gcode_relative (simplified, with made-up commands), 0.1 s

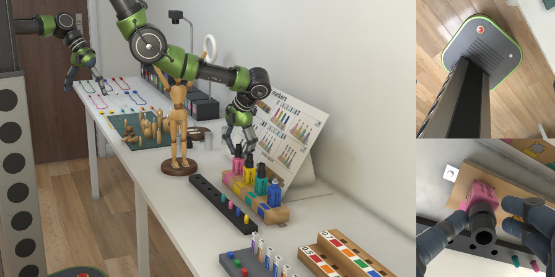R 499 -386 118, 2 -6 -100, 26 -96 7, 30, tips 0 -24 146, 12 23 146, -12 23 147. L 236 160 243, 0 0 -100, 57 -82 0, 126, tips 0 75 145, 12 -74 147, -12 -74 147. Base. Camera -486 -1502 697, 57 75 -34, 79 -61 1

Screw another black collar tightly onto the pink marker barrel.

T1 G91 G1 X-0.3 Y-0.5 Z-0.4 A0.2 B0.0 C11.5 S29.6
